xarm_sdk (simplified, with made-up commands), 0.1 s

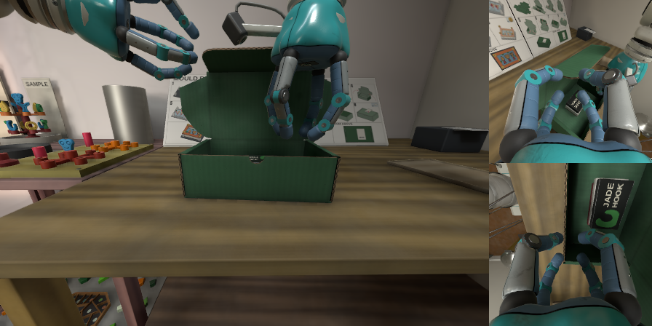R 392 -70 105, 0 6 -100, 70 -72 -4, 32, tips 0 -22 123, 23 0 124, 0 23 123, -23 0 124. L 463 88 216, 47 -86 -21, -40 -41 82, 34, tips 0 24 123, 23 0 123, 0 -23 123, -23 0 123. Base. Head 0 17. Camera 171 0 125, 96 0 -30, 0 -100 0
right.set_servo_cartesian([391.8, -69.8, 104.8, -177.5, -2.4, 44.1])
right.set_gripper_position(213)
right.move_thumb(0.0, -22.2, 123.4)
right.move_index(22.9, 0.0, 123.7)
right.move_middle(0.0, 22.7, 123.4)
right.move_ring(-23.0, 0.0, 123.5)
left.set_servo_cartesian([463.1, 87.9, 216.0, 104.2, -32.3, 21.0])
left.set_gripper_position(228)
left.move_thumb(0.0, 24.3, 122.8)
left.move_index(23.2, 0.0, 122.6)
left.move_middle(0.0, -23.0, 122.7)
left.move_ring(-23.1, 0.0, 122.9)
base.move(0.0, 0.0, 0.0)
head.move(-0.1, 17.2)

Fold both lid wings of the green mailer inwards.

right.set_servo_cartesian([395.7, -78.3, 114.5, -175.7, -4.8, 42.9])
right.set_gripper_position(210)
right.move_thumb(0.0, -21.9, 123.3)
right.move_index(22.6, 0.0, 123.7)
right.move_middle(0.0, 23.0, 123.7)
right.move_ring(-22.6, 0.0, 123.4)
left.set_servo_cartesian([458.9, 102.9, 216.8, 103.8, -33.2, 20.7])
left.set_gripper_position(278)
left.move_thumb(0.0, 27.3, 122.8)
left.move_index(27.6, 0.0, 123.3)
left.move_middle(0.0, -27.4, 123.3)
left.move_ring(-27.6, 0.0, 123.6)
